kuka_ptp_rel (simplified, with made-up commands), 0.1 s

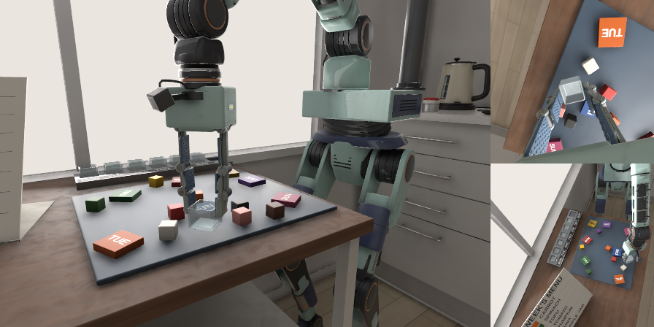R joints -6 54 4 82 -5 45 -18, 603 87 62, 0 0 -100, 51 -86 0, 43. Torso joints 371. Base. Camera 868 475 235, -66 -72 -23, -74 68 0

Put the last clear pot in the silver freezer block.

PTP_REL {A1 0.50, A2 -1.59, A3 -0.03, A4 1.20, A5 0.17, A6 0.29, A7 -0.06}
GRIP(32.9)
